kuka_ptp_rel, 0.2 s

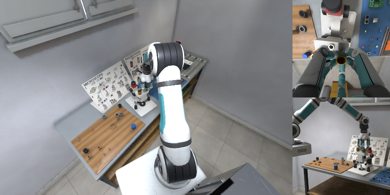R joints 19 38 89 2 52 106, 629 -187 221, 3 2 -100, -59 -81 -3, 23, tips 0 -20 146, 18 -9 146, 14 15 145, -9 17 146, -19 -3 146. Torso joints 721. Base. Camera 11 148 904, 58 -31 -75, -48 -88 0

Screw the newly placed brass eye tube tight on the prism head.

PTP_REL {A1 0.07, A2 0.04, A3 0.07, A4 0.01, A5 -0.10, A6 -0.07}
GRIP(10.0)
SET_thumb({thumb_x 0.0, thumb_y -13.7, thumb_z 7.4})
SET_index({index_x 18.3, index_y -12.6, index_z 12.1})
SET_middle({middle_x 13.1, middle_y 12.1, middle_z 9.9})
SET_ring({ring_x -6.3, ring_y 17.9, ring_z 10.9})
SET_little({little_x -22.1, little_y 2.1, little_z 12.0})
